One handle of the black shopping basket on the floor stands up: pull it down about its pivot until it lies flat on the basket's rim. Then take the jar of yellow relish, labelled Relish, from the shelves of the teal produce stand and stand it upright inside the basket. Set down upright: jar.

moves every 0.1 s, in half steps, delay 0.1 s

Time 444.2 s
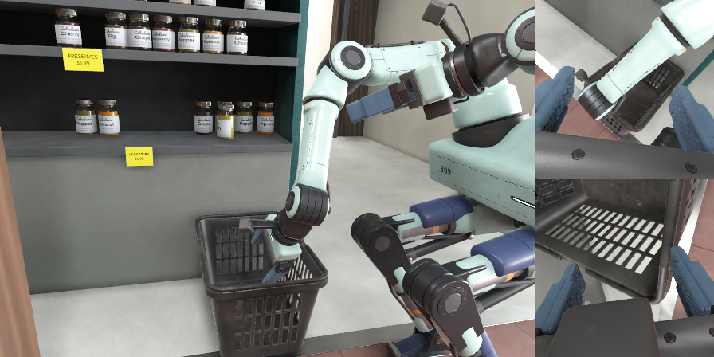C518 R500609442467580550532560426088e539502453 L541518402434544561566495575094e617428356

R439450585517470476500
R442448589515470476500
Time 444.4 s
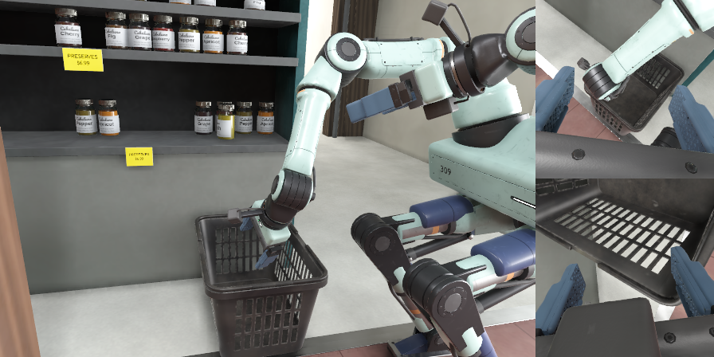C518 R494604450469580552544561434088e538498458 L541518402434544561566495575094e617428356

R446446591517470476500
R448444594517470476500
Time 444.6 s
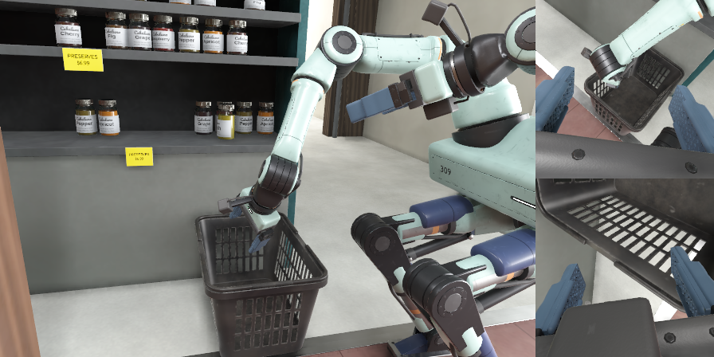C518 R489599458470579553555560442088e537495463 L541518402434544561566495575094e617428356

R453444596517470474500
R457440600517470476500
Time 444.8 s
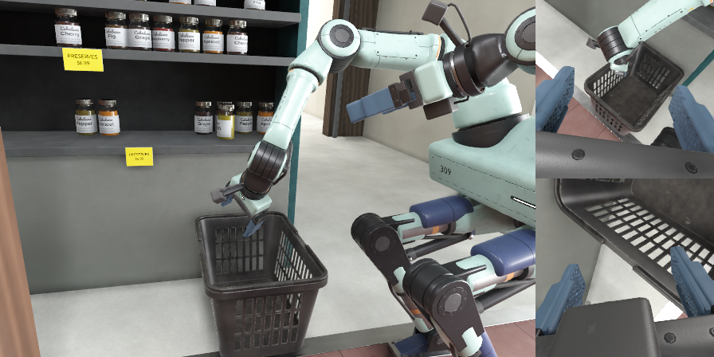C518 R484594467472578555565558451088e537491468 L541518402434544561566495575094e617428356

R461438601517470476500
R467436600519470476500
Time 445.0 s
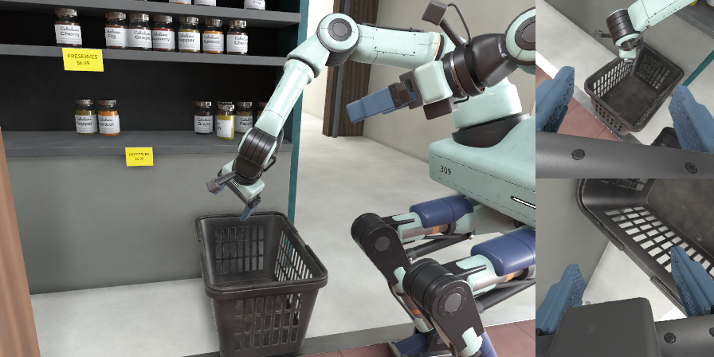C518 R479588476472578557574555461088e537488473 L541518402434544561566495575094e617428356

R469436602519472474500
R473434602519472474500
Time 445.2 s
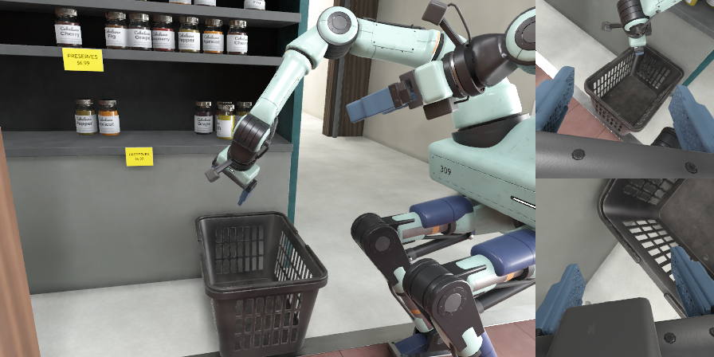C518 R476582486473576559582550472088e537484478 L541518402434544561566495575094e617428356

R478432603519472474500
R483430601519472474500
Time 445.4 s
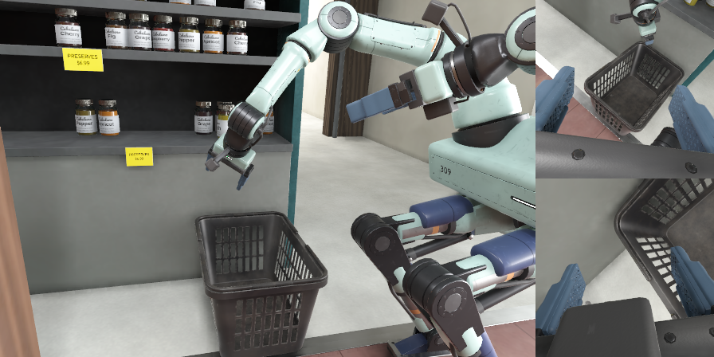C518 R473576496474575561588544483088e538480482 L541518402434544561566495575094e617428356

R485428600519474474500
R491426598519474474500
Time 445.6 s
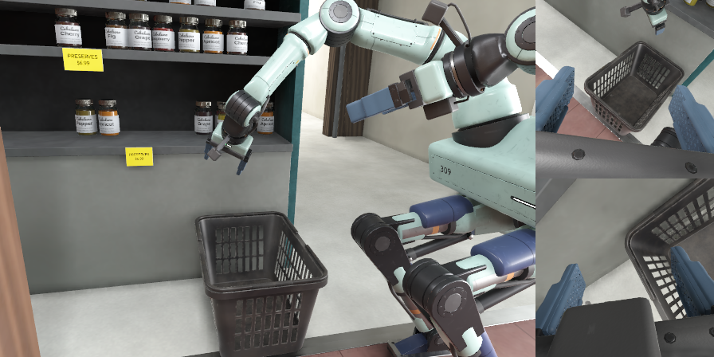C518 R472569506475573563593537494088e540477487 L541518402434544561566495575094e617428356

R495426597521474473500
R499426595521474473500
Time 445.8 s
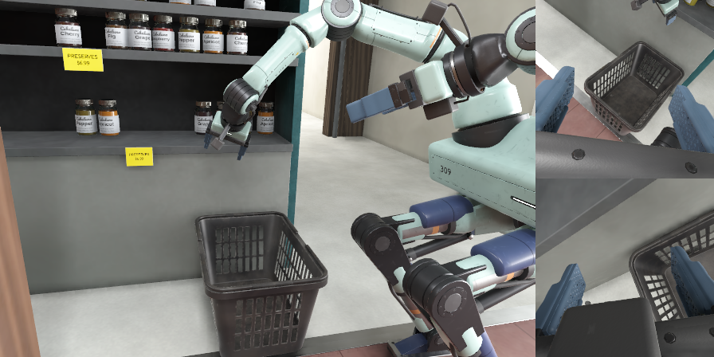C518 R471562515476571566596529504088e542473490 L541518402434544561566495575094e617428356

R501424593521476473500
R504422592521476471500
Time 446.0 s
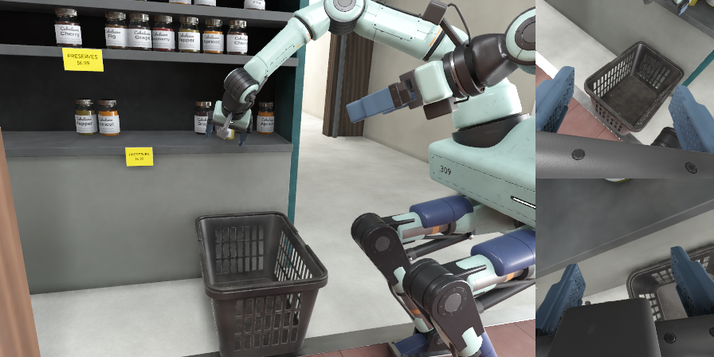C518 R470555524476569568597520514088e544469493 L541518402434544561566495575094e617428356

R506426584519478474500
R504452556512486481500
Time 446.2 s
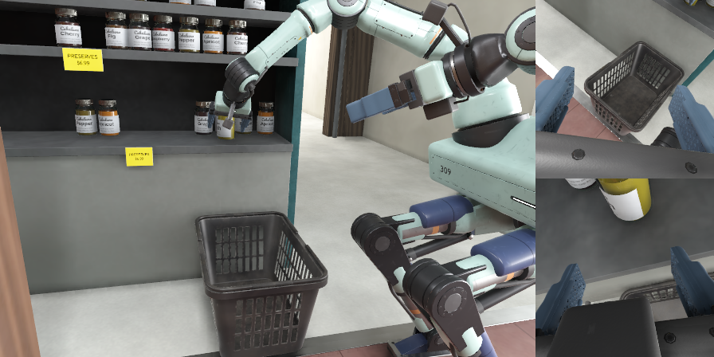C518 R471547533477566571597510523088e546466496 L541518402434544561566495575094e617428356

R503478526505494491500
hold
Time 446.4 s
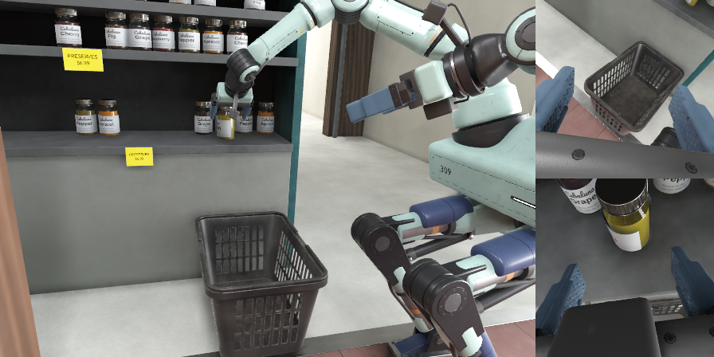C518 R471541540477564573596501529088e548464498 L541518402434544561566495575094e617428356

R500500500
hold
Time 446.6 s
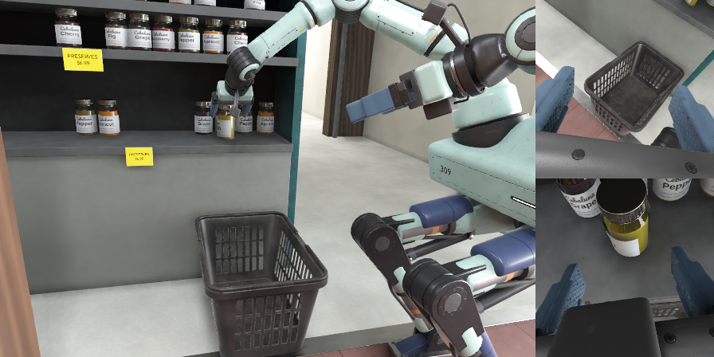C518 R471541541477564573596500530088e548463498 L541518402434544561566495575094e617428356

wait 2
R500502498
hold
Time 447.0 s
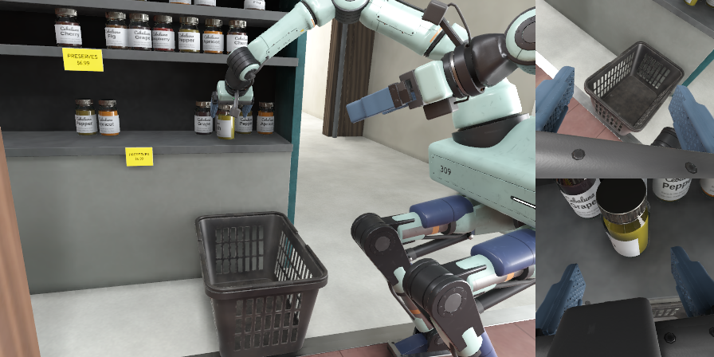C518 R471541540477564573596500529088e548463498 L541518402434544561566495575094e617428356

hold
hold
R494498535504500500500
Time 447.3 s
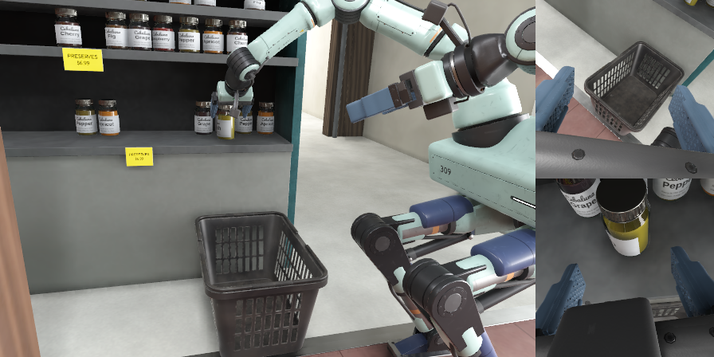C518 R471541540477564573596500529088e548464498 L541518402434544561566495575094e617428356

R488498570506500501500
R482500593 L500500500
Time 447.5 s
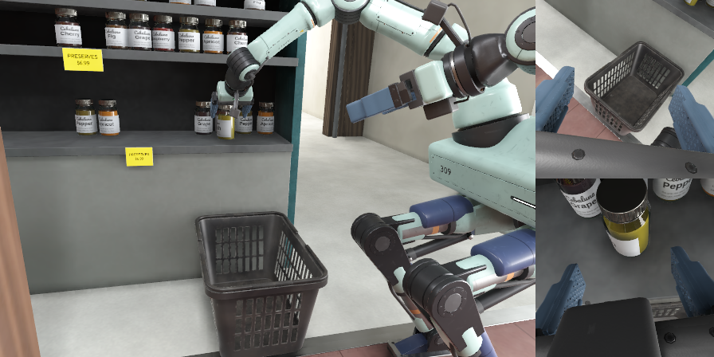C518 R471541542477564573596500530088e548464499 L541518402434544561566495575094e617428356

R478500585
R480498569
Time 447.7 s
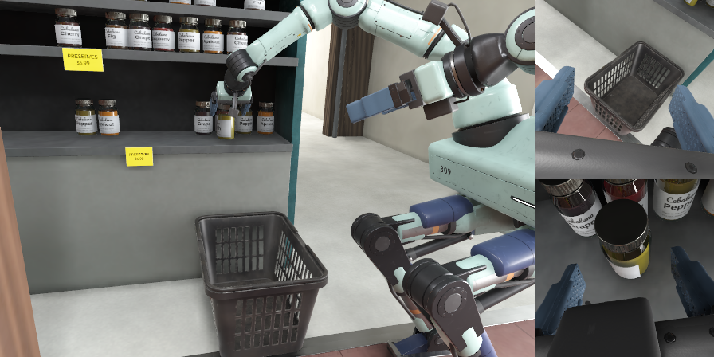C518 R469541551477562575596500529088e547467501 L541518402434544561566495575094e617428356

R484498550
R491500527
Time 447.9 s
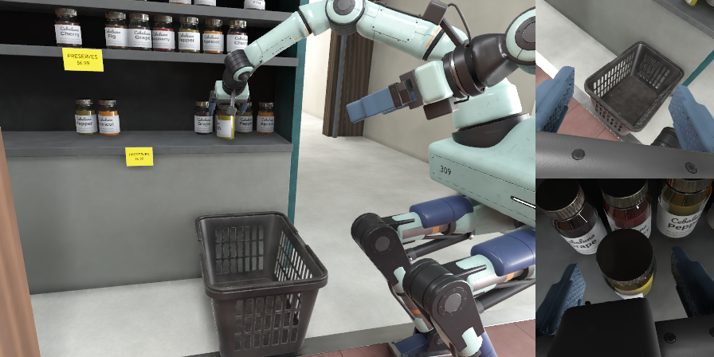C518 R467541558477562575596500529088e547471503 L541518402434544561566495575094e617428356

hold
hold
